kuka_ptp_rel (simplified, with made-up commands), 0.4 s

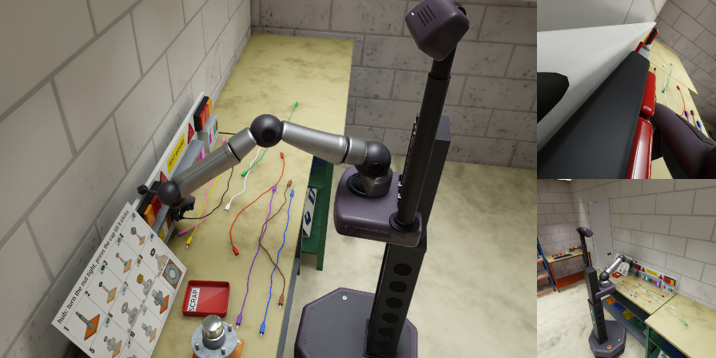R joints -17 71 16 50 127 -78 -47, 688 138 923, 12 1 -99, 4 -100 0, 6, tips 13 37 123, 23 58 125, 6 59 124, -10 43 56, -22 42 51. Torso joints 767. Base. Camera 84 1267 2070, 19 -76 -62, -97 -24 0

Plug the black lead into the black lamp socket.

PTP_REL {A1 -0.03, A2 1.18, A3 0.12, A4 -2.51, A5 -0.04, A6 -0.76, A7 -1.22}
GRIP(0.0)
SET_index({index_x -0.2, index_y -1.1, index_z -0.6})
SET_base({forward -0.3, left -0.1, turn_left 0.01})
